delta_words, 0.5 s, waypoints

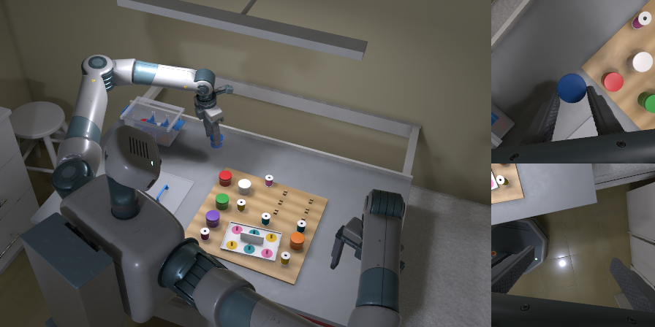R 321 1069 728, 0 100 0, 77 0 -64, 128. L -62 1274 1466, 12 99 7, 53 0 -85, 46. Base. Camera 1431, 3 69 72, 100 -4 0

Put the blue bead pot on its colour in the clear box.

R right 0 tipaway 0 L left 151 away 164 tipaway 0 close 2 B500500500
